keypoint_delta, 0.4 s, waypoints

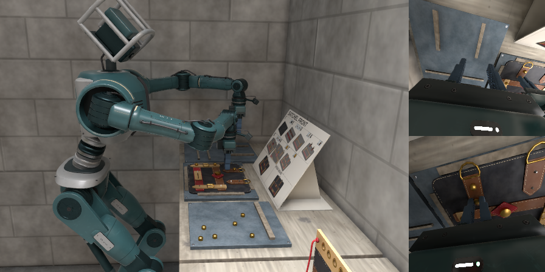R 104 510 1363, 0 100 0, 7 0 -100, 12. L 165 410 1588, 0 100 -1, 6 -1 -100, 48. Base. Camera 539, 0 27 96, 100 -2 0

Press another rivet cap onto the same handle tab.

R500506500501500494499500506 L501500500498500500498500500 B500500500
